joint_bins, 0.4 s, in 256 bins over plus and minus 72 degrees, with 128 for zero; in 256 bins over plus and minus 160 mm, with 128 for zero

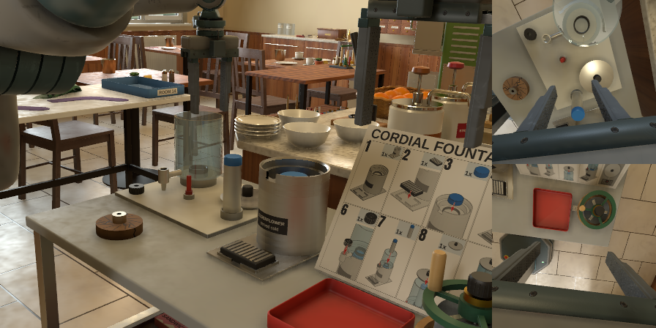R joints -4 119 9 117 118 -80 28, 432 -481 1157, 0 0 -100, 0 -100 0, 128. L joints 93 28 -86 77 -89 95 -54, 711 181 1046, 0 0 -100, 97 -22 0, 68. Torso joints 736. Base. Camera -161 -775 1290, 69 66 -28, 70 -72 3

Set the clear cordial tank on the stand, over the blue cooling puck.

128 128 128 128 128 128 128 255 126 140 128 123 126 127 125 136 128 128 128 128
